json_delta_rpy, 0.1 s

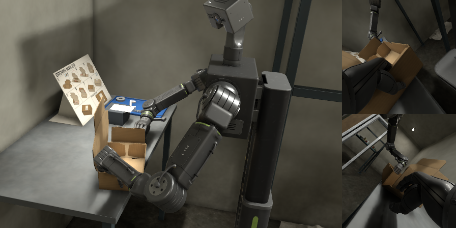R 403 -221 905, 3 58 -81, 4 81 58, 39, tips 13 14 104, 18 65 105, 3 66 105, -10 68 102, -23 69 92. L 400 117 889, -1 -9 -100, 11 99 -9, 3, tips 13 -30 104, 16 -47 104, 3 -44 105, -11 -42 102, -23 -43 91. Base. Camera 82 1271 1699, 12 -91 -39, -98 -16 7

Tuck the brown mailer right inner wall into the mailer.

{"right": {"position": {"x": 0.2, "y": 9.3, "z": 3.9}, "rotation": {"roll": 0.8, "pitch": -0.5, "yaw": 0.0}, "grip": 0.53, "index": {"index_x": 0.0, "index_y": 1.0, "index_z": -0.1}, "ring": {"ring_x": 0.0, "ring_y": 1.7, "ring_z": 0.0}}, "left": {"grip": 0.00, "thumb": {"thumb_x": -1.0, "thumb_y": 0.3, "thumb_z": -0.7}, "middle": {"middle_x": 0.2, "middle_y": -2.3, "middle_z": 2.1}}}
